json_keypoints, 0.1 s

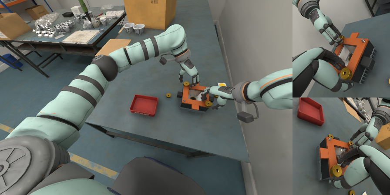R 489 -98 90, -1 0 -100, 62 79 -1, 36, tips 13 15 104, 18 64 105, 3 64 105. L 573 6 90, 0 0 -100, 34 94 0, 37, tips 12 -15 104, 18 -64 105, 3 -64 105. Base. Camera 216 32 463, 49 29 -83, 36 -92 -11
{"right": {"points": [489.6, -97.7, 209.5, 471.5, -120.3, 89.7, 506.2, -75.9, 89.3], "thumb": [13.1, 14.8, 104.4], "index": [17.5, 63.6, 105.3], "middle": [3.3, 63.8, 104.7]}, "left": {"points": [573.2, 6.4, 210.4, 582.9, 32.8, 90.4, 563.8, -20.6, 90.5], "thumb": [12.5, -14.9, 104.2], "index": [18.0, -64.1, 105.3], "middle": [3.1, -64.4, 105.5]}, "base": [0.0, 0.0, 0.000]}

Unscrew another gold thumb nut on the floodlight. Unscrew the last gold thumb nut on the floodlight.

{"right": {"points": [489.8, -97.7, 207.4, 472.4, -111.1, 87.4, 507.1, -84.2, 87.4], "thumb": [13.1, 23.8, 104.4], "index": [17.5, 54.6, 105.3], "middle": [3.3, 55.8, 104.7]}, "left": {"points": [573.8, 5.4, 208.0, 586.1, 23.1, 88.0, 561.2, -12.6, 88.0], "thumb": [12.5, -24.0, 104.2], "index": [18.0, -55.1, 105.3], "middle": [3.1, -54.9, 105.5]}, "base": [-0.1, -0.1, 0.000]}
